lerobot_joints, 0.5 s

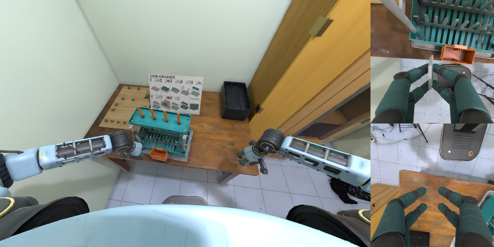R joints 33 75 -68 121 -121 69 134, 334 -299 209, 0 0 -100, -9 100 0, 22, tips 19 -19 131, 19 19 131, -19 19 131, -19 -19 131. L joints 42 67 -84 117 44 -61 149, 371 264 176, 18 1 -98, -4 -100 -2, 0, tips 19 5 129, 19 -7 130, -19 -4 130, -19 4 129. Torso joints 860. Base. Camera 124 2 829, 57 2 -82, 3 -100 0
{"right_j1.pos": 32.7, "right_j2.pos": 74.9, "right_j3.pos": -68.2, "right_j4.pos": 121.2, "right_j5.pos": -120.8, "right_j6.pos": 68.8, "right_j7.pos": 134.4, "right_grip.pos": 19, "right_thumb_x.pos": 18.6, "right_thumb_y.pos": -19.0, "right_thumb_z.pos": 131.1, "right_index_x.pos": 18.6, "right_index_y.pos": 18.9, "right_index_z.pos": 130.9, "right_middle_x.pos": -18.6, "right_middle_y.pos": 19.2, "right_middle_z.pos": 130.9, "right_ring_x.pos": -18.6, "right_ring_y.pos": -18.9, "right_ring_z.pos": 130.8, "left_j1.pos": 42.5, "left_j2.pos": 66.8, "left_j3.pos": -84.1, "left_j4.pos": 117.2, "left_j5.pos": 43.5, "left_j6.pos": -61.3, "left_j7.pos": 149.3, "left_grip.pos": 0, "left_thumb_x.pos": 18.8, "left_thumb_y.pos": 5.4, "left_thumb_z.pos": 129.4, "left_index_x.pos": 18.6, "left_index_y.pos": -7.4, "left_index_z.pos": 130.2, "left_middle_x.pos": -18.6, "left_middle_y.pos": -4.5, "left_middle_z.pos": 129.7, "left_ring_x.pos": -18.6, "left_ring_y.pos": 4.4, "left_ring_z.pos": 129.5, "t1.pos": 860.4, "forward.pos": 0.0, "left.pos": 0.0, "turn_left.pos": 0.0}

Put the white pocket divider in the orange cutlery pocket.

{"right_j1.pos": 32.7, "right_j2.pos": 74.9, "right_j3.pos": -68.2, "right_j4.pos": 121.3, "right_j5.pos": -120.9, "right_j6.pos": 68.8, "right_j7.pos": 134.4, "right_grip.pos": 20, "right_thumb_x.pos": 18.6, "right_thumb_y.pos": -19.0, "right_thumb_z.pos": 130.3, "right_index_x.pos": 18.6, "right_index_y.pos": 19.6, "right_index_z.pos": 130.9, "right_middle_x.pos": -18.6, "right_middle_y.pos": 19.4, "right_middle_z.pos": 130.9, "right_ring_x.pos": -18.6, "right_ring_y.pos": -19.7, "right_ring_z.pos": 130.8, "left_j1.pos": 43.1, "left_j2.pos": 52.1, "left_j3.pos": -86.8, "left_j4.pos": 112.8, "left_j5.pos": 37.9, "left_j6.pos": -67.3, "left_j7.pos": 150.7, "left_grip.pos": 0, "left_thumb_x.pos": 18.8, "left_thumb_y.pos": -23.7, "left_thumb_z.pos": 108.4, "left_index_x.pos": 18.6, "left_index_y.pos": 36.5, "left_index_z.pos": 87.2, "left_middle_x.pos": -18.6, "left_middle_y.pos": 36.4, "left_middle_z.pos": 89.8, "left_ring_x.pos": -18.6, "left_ring_y.pos": -36.1, "left_ring_z.pos": 89.2, "t1.pos": 860.5, "forward.pos": 0.2, "left.pos": 0.2, "turn_left.pos": 0.0}
